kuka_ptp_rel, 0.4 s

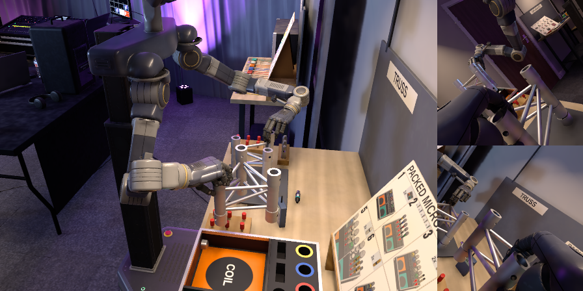R joints 89 39 -25 92 98 -113 -58, 340 -419 295, 35 36 -86, 61 61 51, 30, tips 15 22 124, 24 68 125, 5 65 125, -10 43 56, -22 42 51. L joints 35 59 -73 59 121 -97 -96, 444 80 179, -24 -43 -87, 42 76 -49, 31, tips 15 -21 124, 23 -68 125, 6 -66 126, -10 -42 56, -22 -42 51. Torso joints 608. Base. Camera 500 -1184 861, -18 85 -49, 98 20 -2

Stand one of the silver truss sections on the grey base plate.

R: GRIP(15.5)
L: PTP_REL {A1 -0.06, A2 -0.16, A3 -0.17, A4 0.41, A5 -0.54, A6 0.50, A7 0.32}
L: GRIP(16.1)
